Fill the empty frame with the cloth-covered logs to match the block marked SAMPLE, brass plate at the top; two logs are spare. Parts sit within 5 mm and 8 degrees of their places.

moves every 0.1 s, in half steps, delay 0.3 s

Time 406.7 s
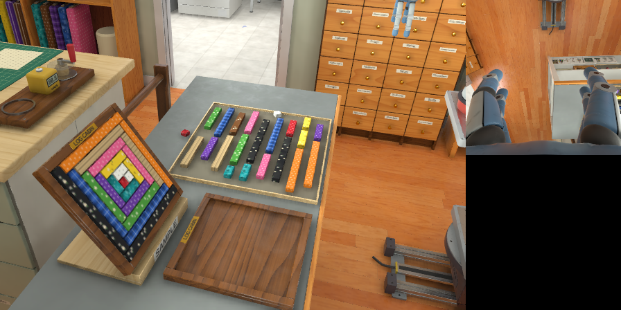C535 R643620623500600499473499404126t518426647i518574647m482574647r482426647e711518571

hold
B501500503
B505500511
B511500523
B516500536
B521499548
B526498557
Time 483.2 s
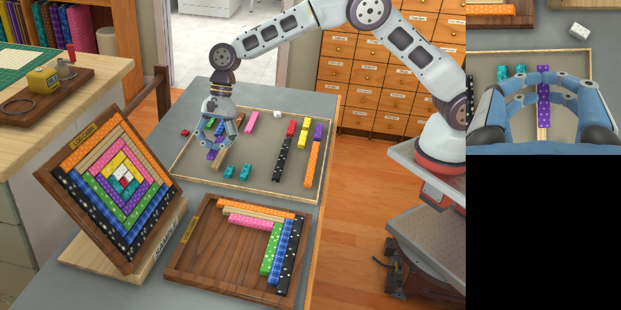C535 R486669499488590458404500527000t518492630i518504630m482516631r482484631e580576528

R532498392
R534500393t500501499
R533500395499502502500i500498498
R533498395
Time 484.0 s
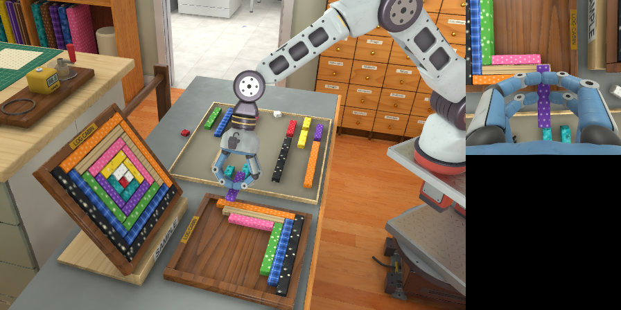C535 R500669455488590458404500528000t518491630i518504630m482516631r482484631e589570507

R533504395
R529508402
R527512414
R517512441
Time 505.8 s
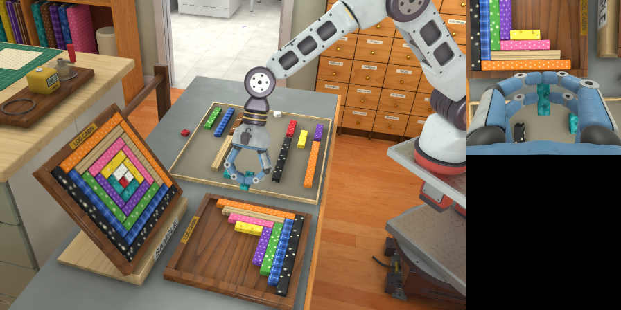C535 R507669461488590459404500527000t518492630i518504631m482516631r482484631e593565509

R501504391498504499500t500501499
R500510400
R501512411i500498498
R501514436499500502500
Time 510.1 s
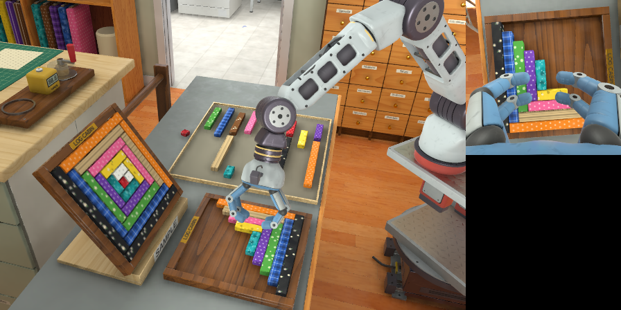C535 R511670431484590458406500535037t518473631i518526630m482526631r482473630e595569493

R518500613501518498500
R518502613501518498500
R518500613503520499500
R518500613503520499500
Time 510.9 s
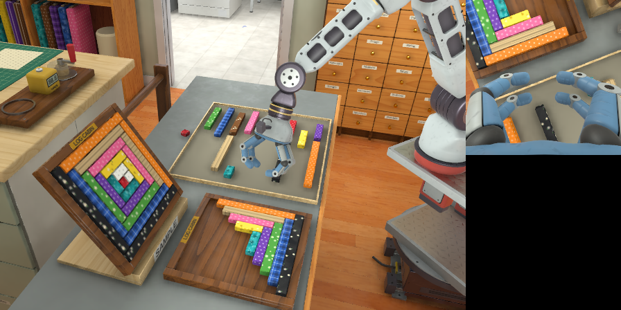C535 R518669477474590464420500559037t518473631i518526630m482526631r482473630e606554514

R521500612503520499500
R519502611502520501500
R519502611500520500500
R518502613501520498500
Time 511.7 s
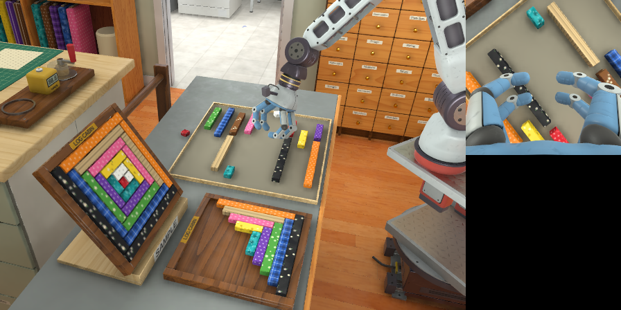C535 R524669523465590473439501579037t518473631i518526630m482526631r482473630e615549532

R519502611501520498500
R517504610501520498500
R518508608501520498500
R517512601500518500500
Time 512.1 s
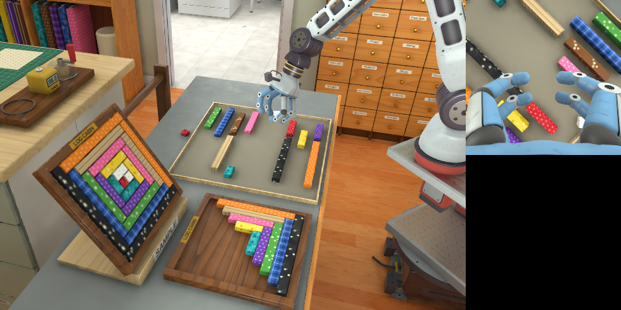C535 R527669546461590478451500587037t518473631i518526630m482526631r482473630e618548539

R516516587502514501500
R511518559502510501500
R506516531503506499500
R500514512501504498500
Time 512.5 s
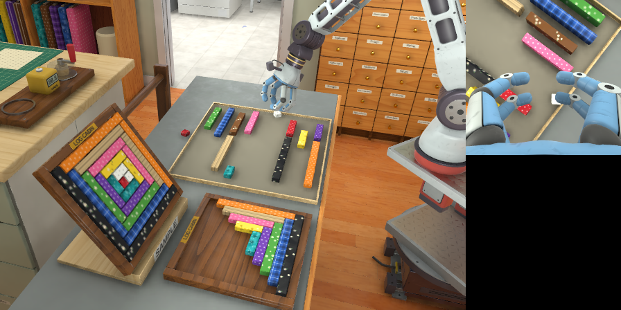C535 R531671570459590483464501593037t518473631i518526630m482526631r482473630e619550549

R500508504
hold
hold
R500500500
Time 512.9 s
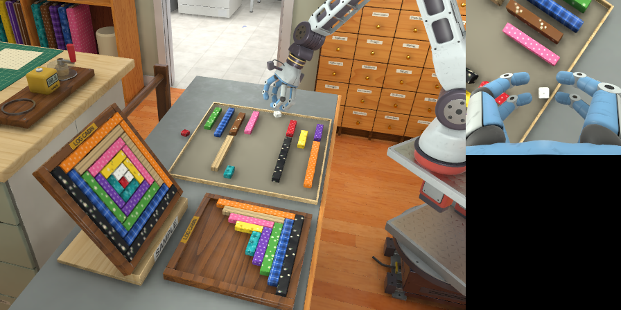C535 R532674574459590485467501594037t518473631i518526630m482526631r482473630e617551551

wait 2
R500514500t500504500i500497500m500497500r500502500
R500528500502498501500t500506500i500495500m500495500r500505500
R501534498m500495500
R501528498t500503500i500495500m500495500r500505500
R500518500i500495500m500495500r500505500
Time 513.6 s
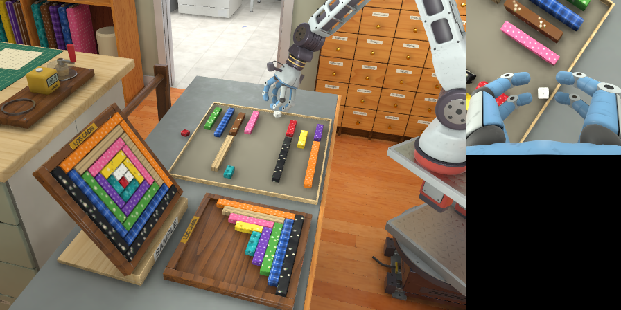C535 R532676574459590485467500594034t518475631i518525630m482525631r482474630e617551552

R500510500t500502500i500495500m500495500r500505500
Rt500503500i500495500m500495500r500505500
Rt500503500i500495500m500495500r500505500
Rt500504500i500495500m500495500r500505500
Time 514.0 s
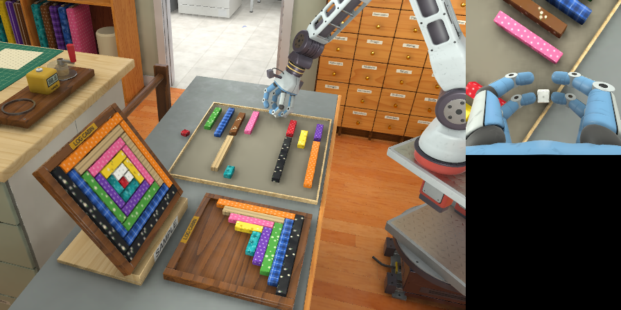C535 R532680574459590486466499594023t518480631i518519630m482519631r482481630e614553553

Rt500504500i500495500m500499500r500500501
R500500500t500504500i500495500m500500499r500500499
Rt500504500i500495500m500500499r500500499
Rt500504499i500495500
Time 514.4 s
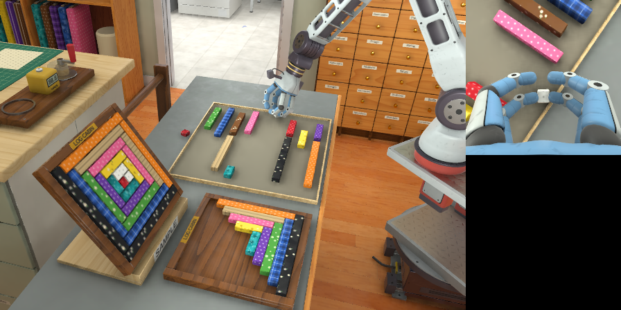C535 R532681574459590486466499594013t518484631i518513630m482516631r482484631e613553553

Rt500504500i500495500
Rt500504500i500496500
Rt500503500
Rt500504500
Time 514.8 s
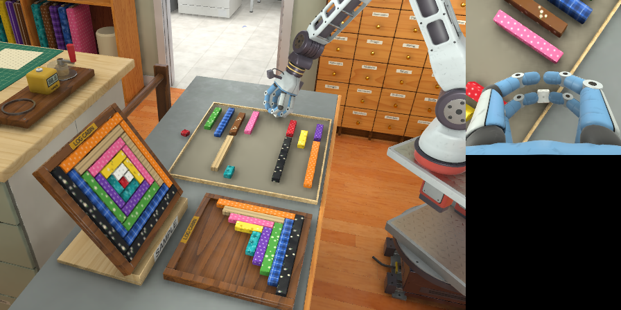C535 R532681574459590486466500594002t518489630i518507631m482516631r482484631e613553554

Rt500504500
Rt500499499
Rt500500498i500496498m500496499r500503499
Ri500495497m500496498
R500494500t500504497i500492495m500492496r500507496
R500482500498500499500t500502499i500497498m500496498r500504498
R497466489498502499500
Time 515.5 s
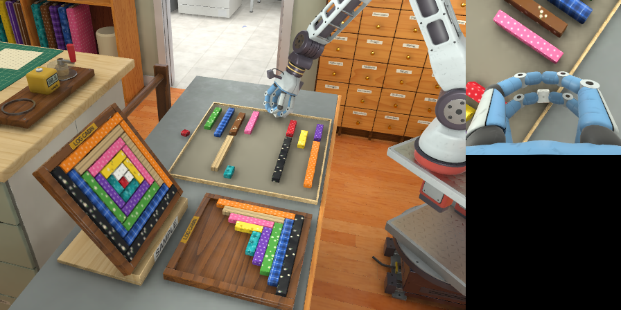C535 R532681574459590486466500594000t518491630i518504631m482515631r482483631e613553554

R493452471499504502500
R486450442499508502500
R478462415500510500500
R474478394500512500500
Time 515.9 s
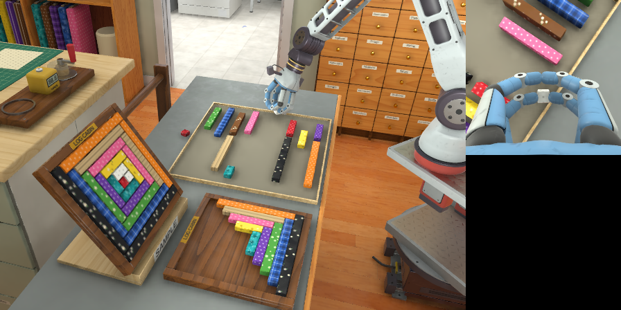C535 R531676573459590485467500594000t518492630i518504630m482515631r482483631e615552552

R473488387500514500500t500501499
R474494385499516502500
R472496384499514502500
R474498385499514502500
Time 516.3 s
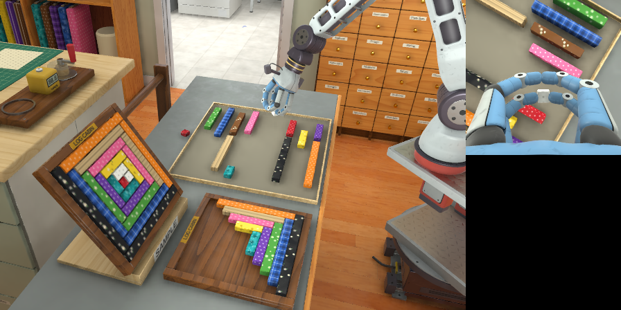C535 R528669555458590488474500597000t518492630i518504630m482515631r482483631e619548542

R471498386500514500500
R472500384498514499500
R472500384497514501500
R474498385497516501500
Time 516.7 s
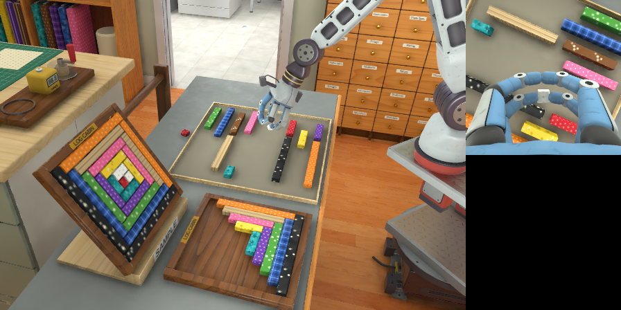C535 R522669529457590494485500599000t518491630i518504630m482515631r482483631e618547529

R474498385497516501500
R474500385499514502500
R474500385499514502500i500498498
R474500385498516499500
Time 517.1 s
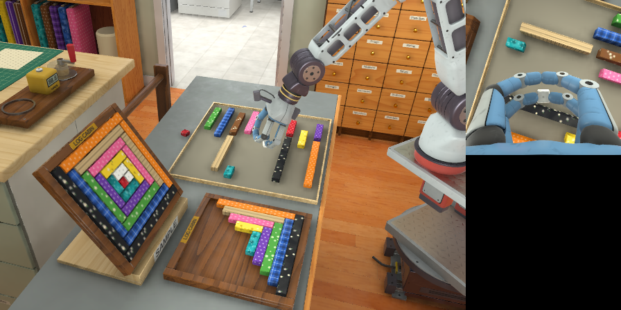C535 R517669505456590498496500600000t518491630i518504630m482515631r482483631e614549519

R473498387498516499500
R473500387500514500500i500498499
R474500385499514502500
R474500385499514502500
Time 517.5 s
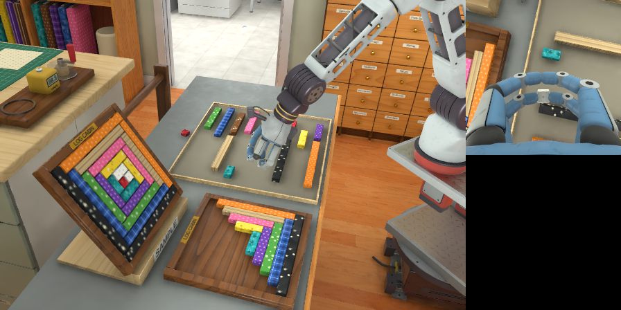C535 R512668482457590503506500600000t518491630i518504630m482515631r482483631e609554507

R474500385500514500500
R473502387500514500500
R473502387499514502500
R476506393499514502500
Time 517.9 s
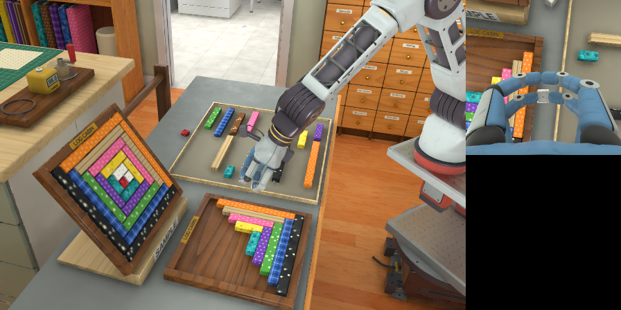C535 R507668462456590507515500599000t518491630i518504630m482515631r482483631e605559498

R478510403500512500500
R482514429500508500500
R489516457499506502500
R495512479
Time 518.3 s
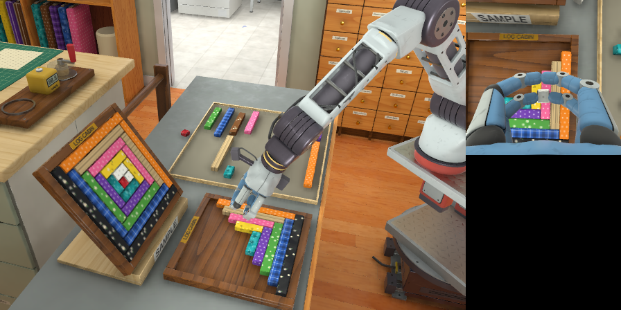C535 R503669439457590511525500597000t518491630i518504630m482515631r482483631e599570484

R499508490
R499504497
hold
hold
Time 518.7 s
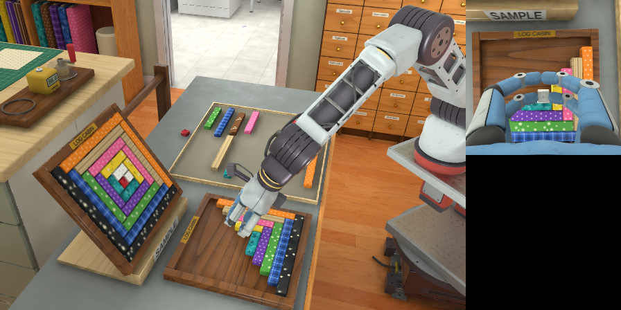C535 R501672431457590513529500596000t518491630i518504630m482515631r482483631e596577477

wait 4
R503510504499500497500
R503522506
R503526506
R503522504
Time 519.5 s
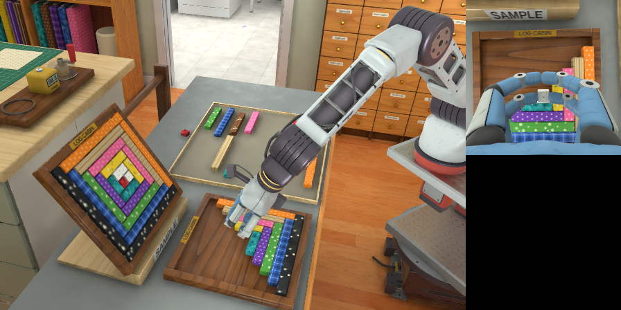C535 R501672431457590512529500596000t518491630i518504630m482515631r482483631e596578477

R503514504
R504508502
R507502504
R507502504
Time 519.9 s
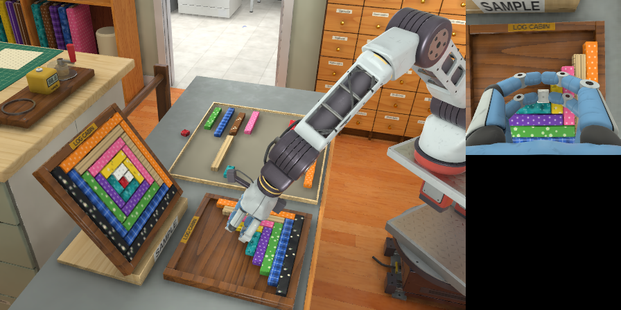C535 R502677432458590512529500596000t518491630i518504630m482515631r482483631e595579476

R505502503
hold
R502502501
hold
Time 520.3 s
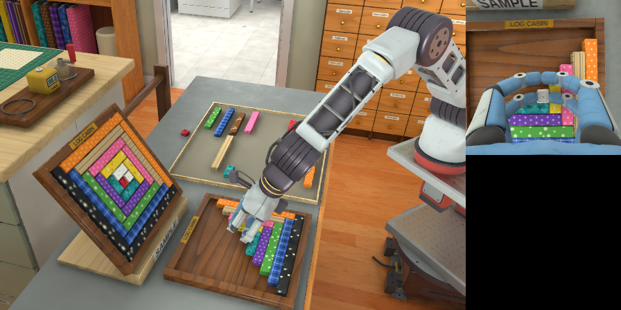C535 R503678433458590512529500596000t518491630i518504630m482515631r482483631e596578477

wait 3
Rt500502500i500497499
hold
Rt500500499i500499499m500499499r500503498
R502502501t500492501i500509500m500504500r500498499
R503500499t500485500i500519500m500510500r500493500
R503498499t500484501i500520500m500511500r500491500
R500490500i500514500m500508500
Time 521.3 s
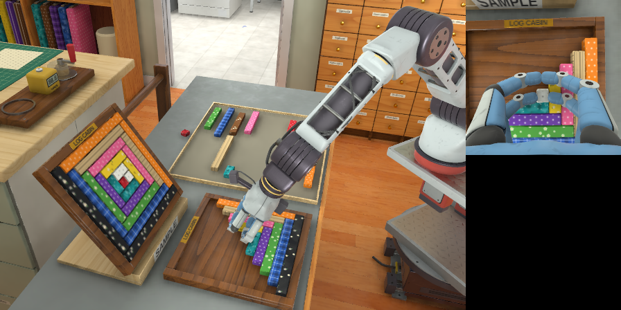C535 R503678433458590512529500596000t518491631i518504630m482515630r482483631e596578477

R499482502
R491470516r500499500
R482462540503502499500t500500499
R471462569503504499500
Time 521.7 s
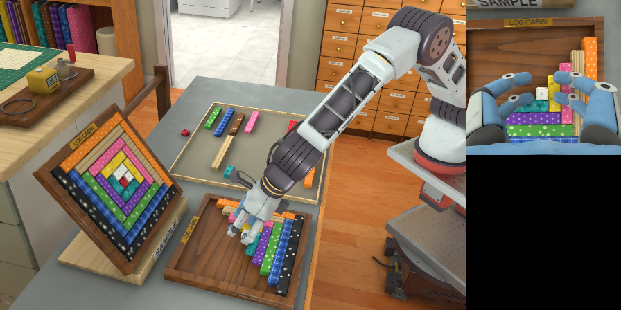C535 R503677433458590512529500596034t518474631i518524630m482525630r482474630e596577477

R462472589500506500500
R458484605500506500500
R456492608500506500500
R456496608500506500500
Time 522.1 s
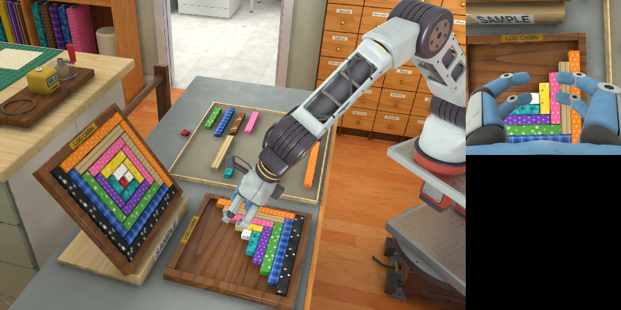C535 R500671440459590514530499595036t518474631i518526630m482526630r482474630e596574481

R456500608500508500500
R456500608500508500500
R456500606502506501500
R455500607502506501500
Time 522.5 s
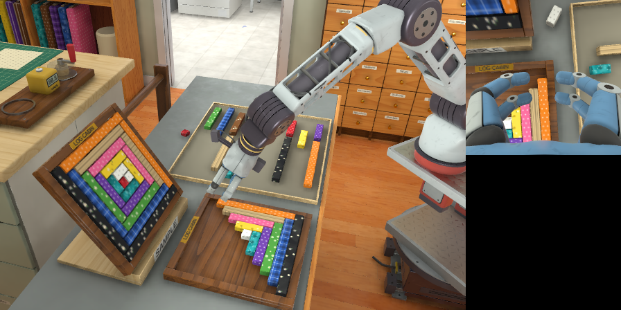C535 R491668462460590515534500594036t518474630i518526630m482526630r482474630e593572492

R456500608500506500500
R456500608500508500500
R457498607502508501500
R456500606502506501500
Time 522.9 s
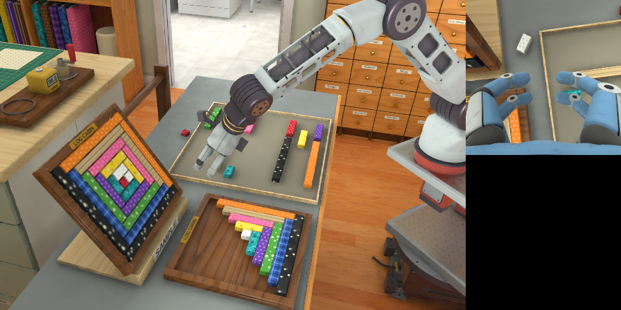C535 R480668486460590517539499592036t518474630i518526630m482526630r482474630e587573504

R456498608499506502500
R456502608500508500500
R456500608502508501500
R455504607502506501500
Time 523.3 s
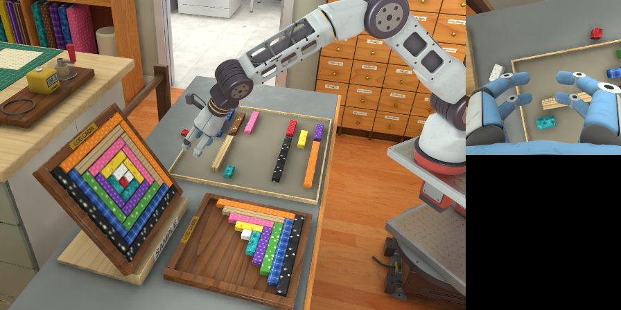C535 R472668505461590519543499590036t518474630i518526630m482526630r482474630e583575511

R455504607501506503500
R458512600500506500500
R465520588500506500500
R473524565
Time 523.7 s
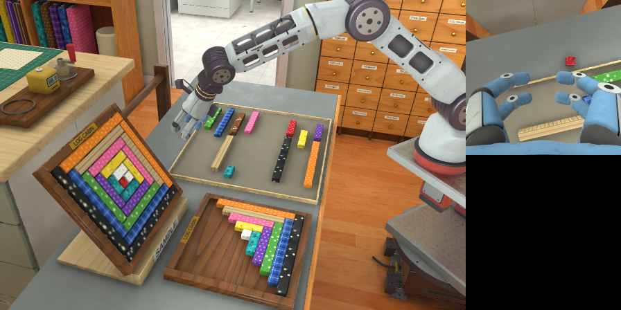C535 R463668527462590521547500588036t518474630i518526630m482526630r482474630e577581521

R484524537
R494516515502502501500
R499510506
R499506502
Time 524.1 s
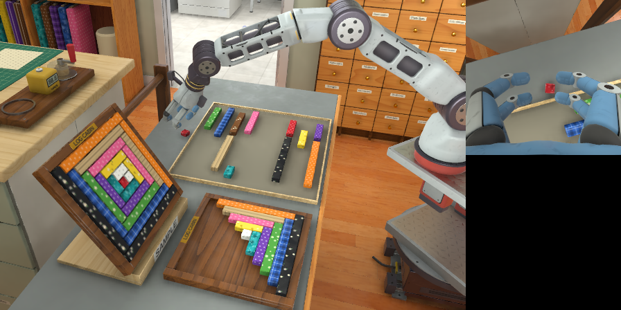C535 R456672545463590522550500586036t518474630i518526630m482526630r482474630e571590530

hold
hold
R500498500
hold
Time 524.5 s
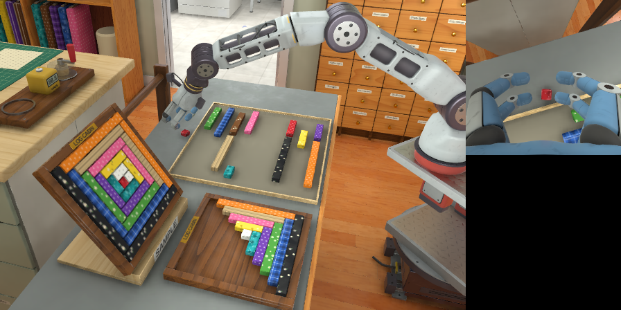C535 R455675547463590523551499586036t518474630i518526630m482526630r482474630e569592531

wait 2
R510516503499510502500t500504500i500497500m500497500r500503500
R515530506499518502500t500505500i500495500m500495500r500505500
R513536505498516499500r500505500
R505530503t500503500i500495500m500495500r500505500
